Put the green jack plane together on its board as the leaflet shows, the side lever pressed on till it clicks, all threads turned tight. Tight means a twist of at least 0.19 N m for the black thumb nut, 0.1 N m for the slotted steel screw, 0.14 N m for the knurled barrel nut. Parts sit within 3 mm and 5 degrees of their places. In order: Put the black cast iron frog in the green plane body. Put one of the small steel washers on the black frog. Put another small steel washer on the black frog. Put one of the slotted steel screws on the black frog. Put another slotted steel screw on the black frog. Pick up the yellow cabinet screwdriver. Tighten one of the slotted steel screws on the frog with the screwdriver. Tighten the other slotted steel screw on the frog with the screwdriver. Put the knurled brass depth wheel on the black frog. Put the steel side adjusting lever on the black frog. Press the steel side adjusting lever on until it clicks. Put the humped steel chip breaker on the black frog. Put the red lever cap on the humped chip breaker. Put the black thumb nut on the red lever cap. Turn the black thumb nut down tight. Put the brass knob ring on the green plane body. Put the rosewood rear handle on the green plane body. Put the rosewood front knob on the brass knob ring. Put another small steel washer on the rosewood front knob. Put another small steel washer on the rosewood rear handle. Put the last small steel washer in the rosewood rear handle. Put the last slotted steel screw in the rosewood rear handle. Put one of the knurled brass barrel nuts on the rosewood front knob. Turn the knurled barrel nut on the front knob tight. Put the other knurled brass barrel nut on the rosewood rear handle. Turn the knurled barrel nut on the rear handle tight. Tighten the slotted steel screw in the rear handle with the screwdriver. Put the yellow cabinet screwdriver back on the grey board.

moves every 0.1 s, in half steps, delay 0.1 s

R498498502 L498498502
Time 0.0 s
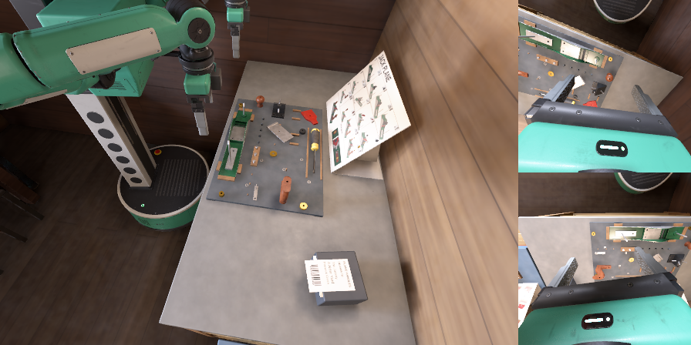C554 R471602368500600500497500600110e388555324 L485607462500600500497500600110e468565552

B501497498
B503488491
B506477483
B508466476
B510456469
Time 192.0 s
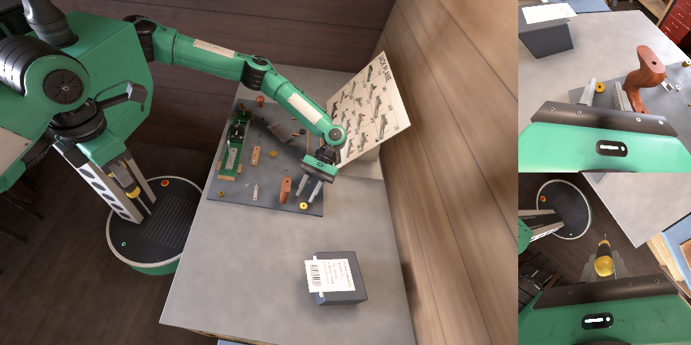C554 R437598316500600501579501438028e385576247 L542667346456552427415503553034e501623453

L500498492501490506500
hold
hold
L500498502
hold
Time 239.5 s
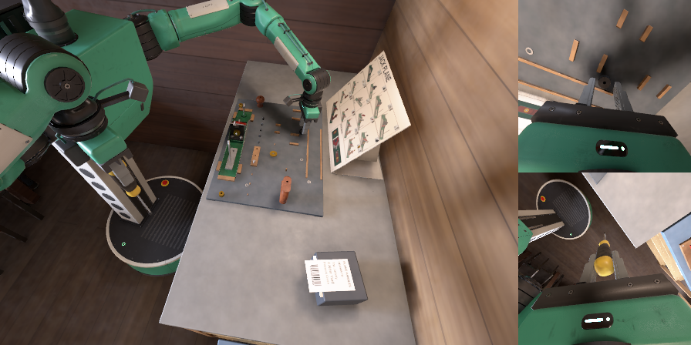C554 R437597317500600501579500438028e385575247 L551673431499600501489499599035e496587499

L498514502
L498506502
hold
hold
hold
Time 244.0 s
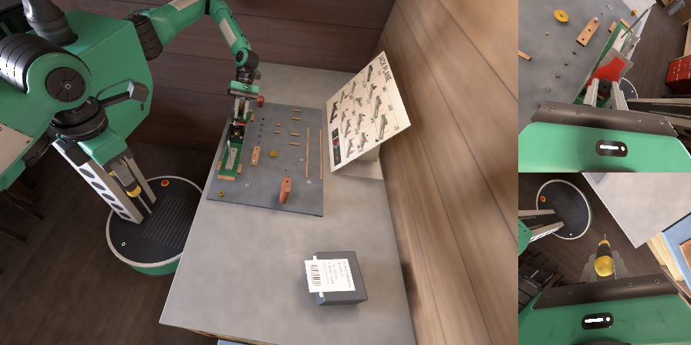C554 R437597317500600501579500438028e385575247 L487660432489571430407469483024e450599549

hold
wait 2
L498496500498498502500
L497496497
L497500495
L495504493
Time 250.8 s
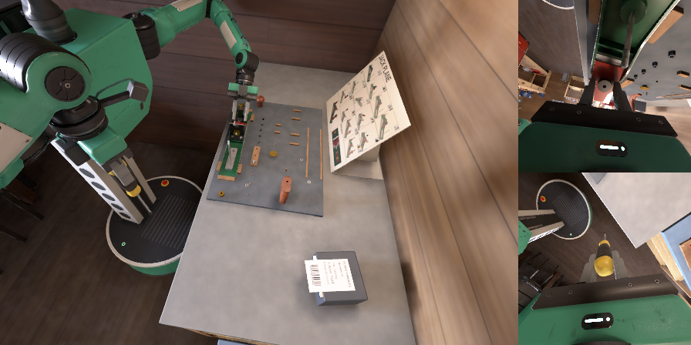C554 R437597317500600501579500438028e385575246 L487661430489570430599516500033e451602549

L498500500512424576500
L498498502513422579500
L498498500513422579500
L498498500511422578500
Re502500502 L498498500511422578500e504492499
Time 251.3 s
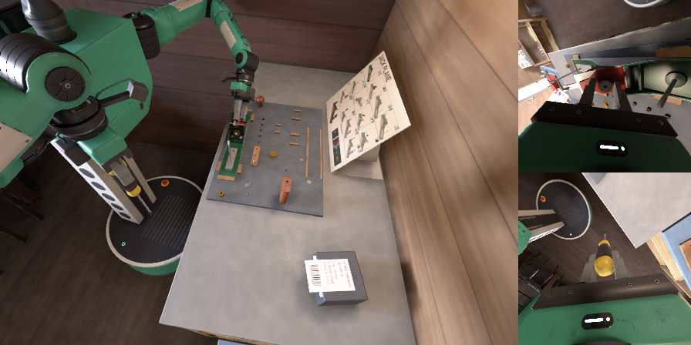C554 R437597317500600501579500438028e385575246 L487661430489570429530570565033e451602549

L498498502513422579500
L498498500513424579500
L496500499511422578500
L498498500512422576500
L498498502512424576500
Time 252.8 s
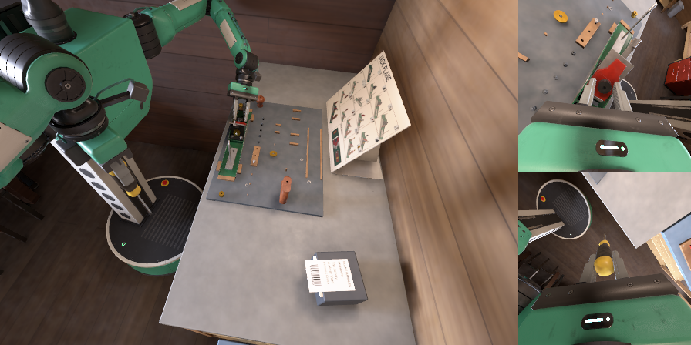C554 R437597317500600501579500438028e385574246 L487661430489570429407468483032e451600549

L498498502500500500500
hold
L498498502500502498500
L498498500496526472500
L498498500491558441500
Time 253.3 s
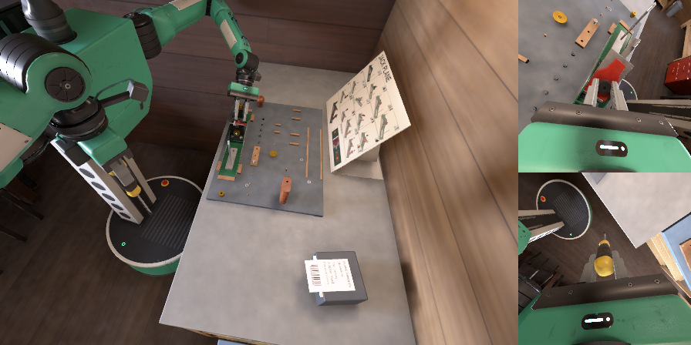C554 R437597317500600501579500438028e385574246 L487661430489570429405471486023e451600549

L498498500488574426500
L498500500487578419500
L500500500487576421500
L500498500487576421500
L500498500487576419500
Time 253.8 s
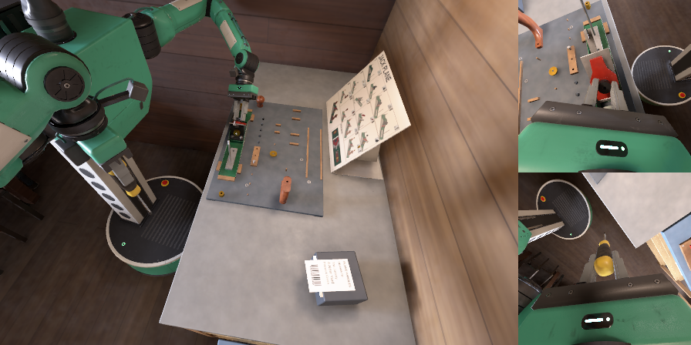C554 R437597317500600501579500438028e385574246 L486661430488570430423538551023e451601549

L500498500485576421500e504498501
L502498498485578421500
L502498498487578419500
L502498498485576421500
L502496498485578419500
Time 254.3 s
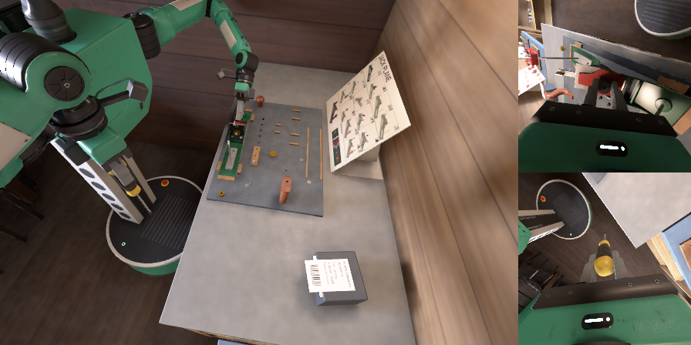C554 R437597317500600501579500438028e385574247 L486661430488570430517571568023e451601549

L503496497485578419500
L501496496485576421500
L501494496485576421500
L501494496485578421500
Re502500502 L499494496485578421500e502496498
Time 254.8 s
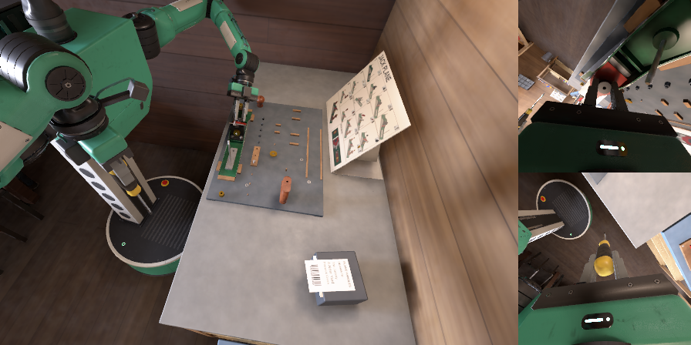C554 R437597317500600501579500438028e385574247 L486662431488571431597525508023e451602549

L499494496483578420500
L499494496485578421500
L497494495485578421500
L497494495485578421500
L497494495485578421500
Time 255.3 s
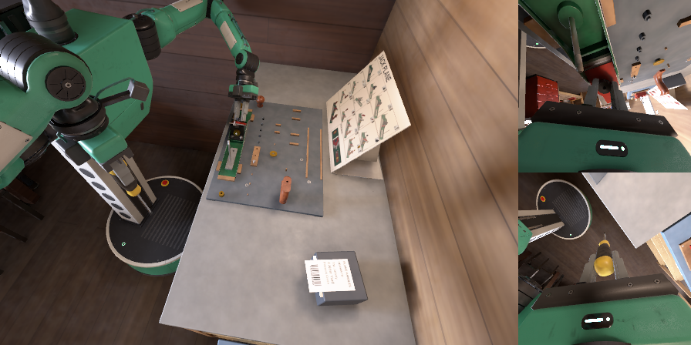C554 R437597317500600501579500438028e385574247 L487662430488571430575460447023e451602549

L497494497485578421500
L497494497485578421500
L495496497485578421500
L495496497486574425500e504496499
L497496497489552448500
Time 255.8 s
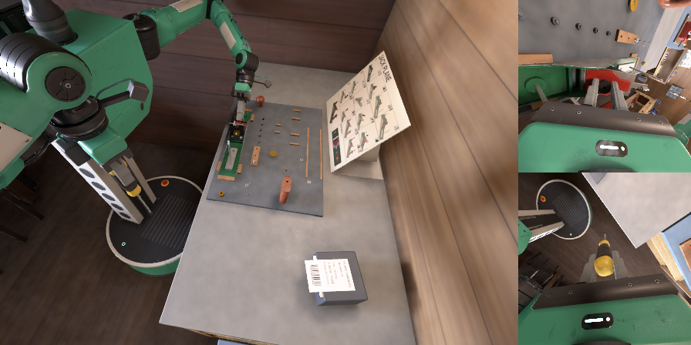C554 R437597317500600501579500438028e385574247 L487661430489571430470431434023e451603549

hold
hold
L496498499498500500500
hold
L496498499498500500510
hold
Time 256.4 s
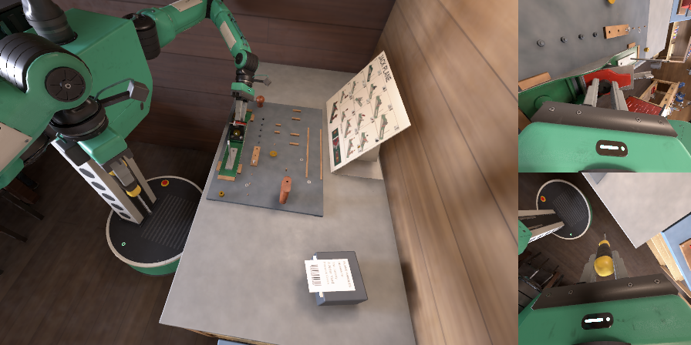C554 R437597317500600501579500438028e385574247 L487661430489570430458433439024e451602549

hold
L498498500
L498498500501498504500
L498498500504474528500
L498498500510442557500
L498498502512426574500
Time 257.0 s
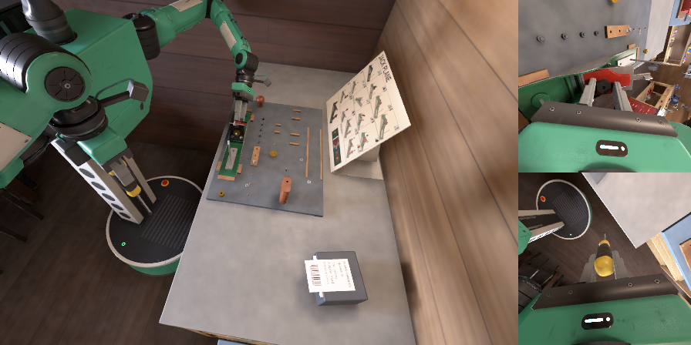C554 R437597317500600501579500438028e385574247 L487661430489570429470430435033e451603549

L498498502511422578500
L498498500512424576500
L498498500513422579500
L498498500513422579500
L498498500513422579500
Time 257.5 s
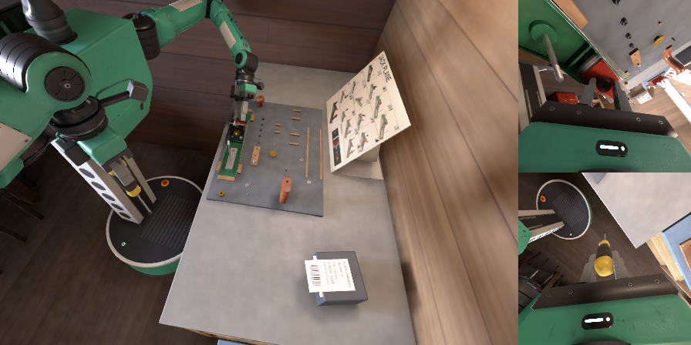C554 R437597317500600501579500438028e385574247 L487661430489570430566452442033e451603549

L498498500513422579500
L498498500511424578500e506494499
L498500502511424578500
L498498502513422579500
L498498500513422579500
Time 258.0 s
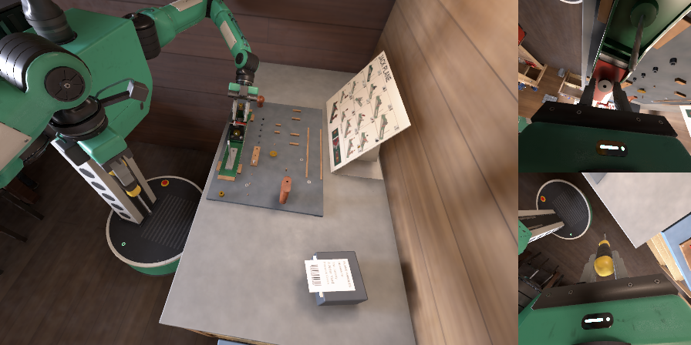C554 R437597317500600501579500438028e385574247 L487661430488570429597523506033e451602549

L498498500513422579500
L498500500513422579500
L498500500513422579500
Re500500500 L498498500511422578500e504492499
Re506508499 L498498502512422576500
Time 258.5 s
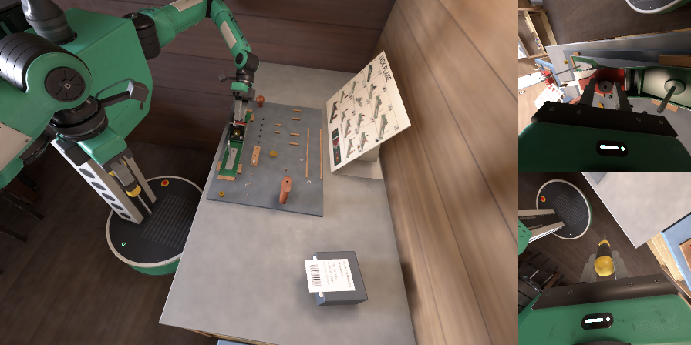C554 R437597317500600501579500438028e385574247 L487661430488570430530570565033e451602549

L498496500513422579500
L498498500511424578500
L498498500511422578500
L498498502513422579500
L498498502513422579500
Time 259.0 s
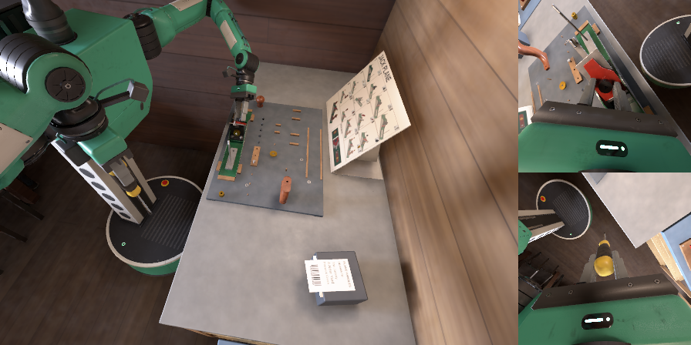C554 R437597317500600501579500438028e385575247 L487661430489570429432547557033e451601549

L498498500511422578500
L498498500511422578500
L498498500514424577500
L498498500509448551500
L498498500504480519500
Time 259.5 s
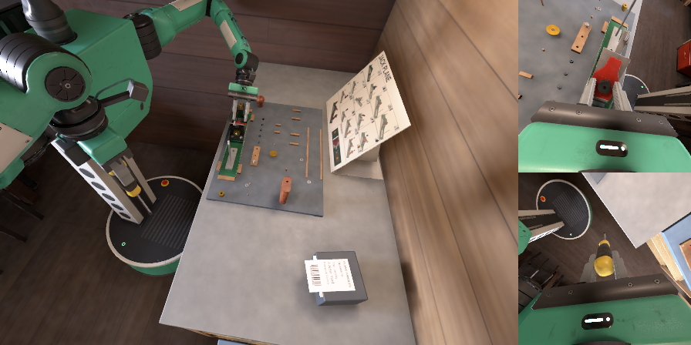C554 R437597317500600501579500438028e385575247 L487661430489570429405471487033e451600549

hold
hold
L498498500498500500467
hold
hold
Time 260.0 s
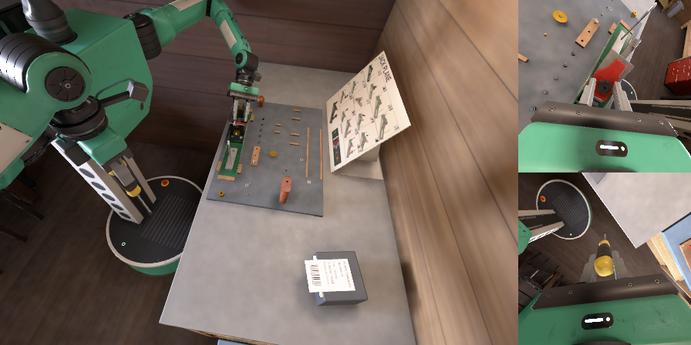C554 R437597317500600501579500438028e385575247 L487661430489570429407468483032e451601549

hold
L498498502500502498500
L498498502496528472500e507496497
L498498502491558441500
L498500500488572426500
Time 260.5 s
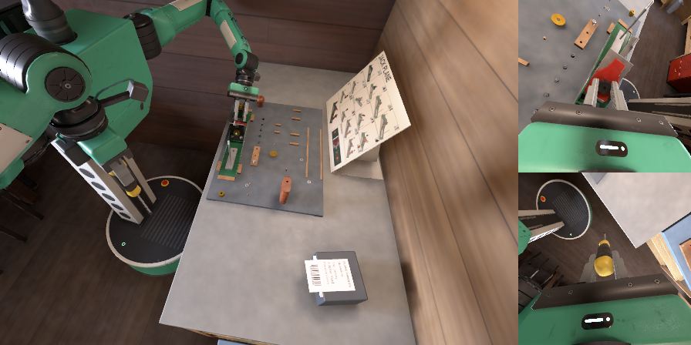C554 R437597317500600501579500438028e385575246 L487661430489570429403476492023e451600549

L498500500487578421500
L500500500487578419500
L500500500487578419500
L500498500487576421500
L502498500487576421500e504498501
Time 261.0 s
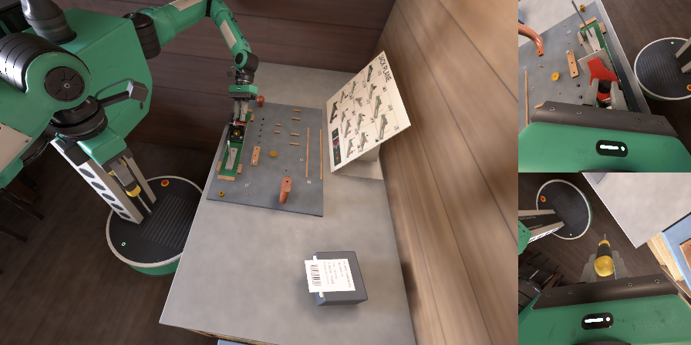C554 R437597317500600501579500438028e385575246 L486661430488570430438550561023e451601549

L502498498485576419500
L502498498485576419500
L502498498485576421500
L502496498485578421500
L503496497485576421500
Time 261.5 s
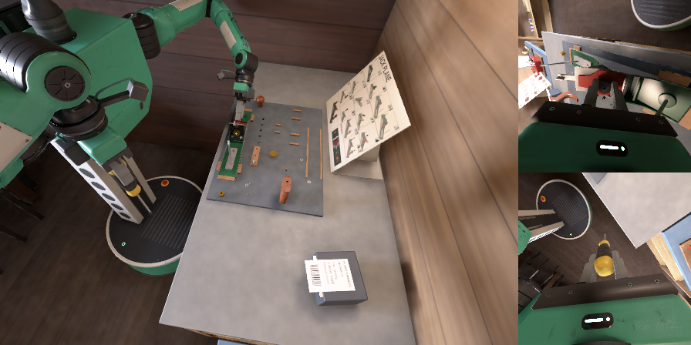C554 R437597317500600501579500438028e385575246 L486662430488570430537569563023e451602549

L501496496485578421500
L501494496485576421500
L501494496485576421500e504496499
L499494496485578421500
L499494496485578421500
